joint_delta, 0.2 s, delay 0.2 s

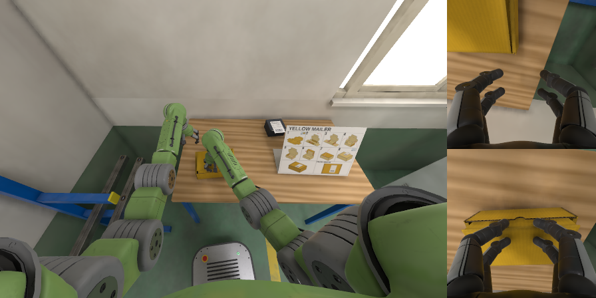R joints -23 -1 56 45 39 -120 -25, 528 -18 111, 7 -1 -100, 3 100 0, 39, tips 18 -28 146, 18 27 146, -18 28 146, -18 -28 146. L joints -6 30 41 28 35 -103 -52, 693 119 164, 21 -6 -98, 2 100 -6, 61, tips 19 38 147, 18 -39 147, -18 -38 147, -18 38 147. Torso joints 807. Base. Head -7 53. Camera 109 -8 825, 60 -8 -80, -12 -99 0

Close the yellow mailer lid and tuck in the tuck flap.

R498496461506469556471500t500500500i500500500m500500500r500499500 L547287708576597343542482t500492500i500508500m500508500r500492500 B500500500
